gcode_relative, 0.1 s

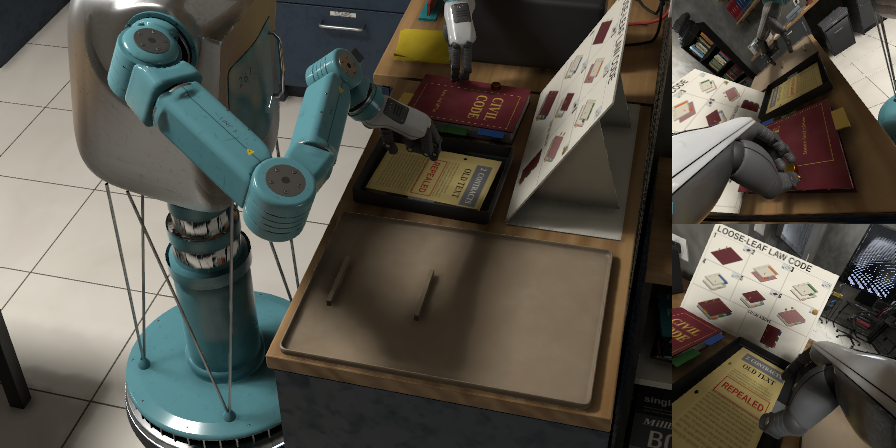R 436 -21 103, 2 33 -94, 100 -6 0, 37, tips 15 11 124, 15 82 126, 6 43 74. L 436 324 58, -1 0 -100, -45 89 0, 11, tips 15 -35 124, 24 -61 125, 6 -60 124. Base. Camera 806 -1446 1143, -27 73 -63, 95 30 -5

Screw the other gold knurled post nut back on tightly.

T1 G91 G1 X0.0 Y0.0 Z0.0 A0.0 B0.0 C0.0 S36.5
T2 G91 G1 X-0.5 Y0.4 Z0.6 A0.0 B0.0 C0.8 S0.0
